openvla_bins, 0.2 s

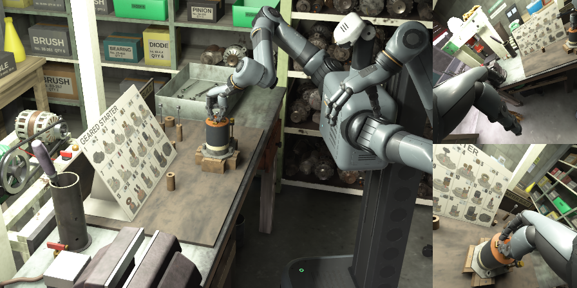R -1 -93 1865, -6 87 49, -77 -35 53, 0, tips 16 34 123, 24 56 125, 6 45 64, -14 43 56. L 332 -72 1332, 1 87 49, 100 -5 7, 96, tips 17 13 122, 29 -106 123, 6 -107 125, -18 -107 121. Base. Camera 1848, -1 -87 -49

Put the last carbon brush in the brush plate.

128 128 128 128 128 128 5 128 126 128 128 129 128 128 128 128 128 128 128 128 128 128 128 128 128 255 128 128 128 128 128 128 128 128 128 128 128 128 128 128 128
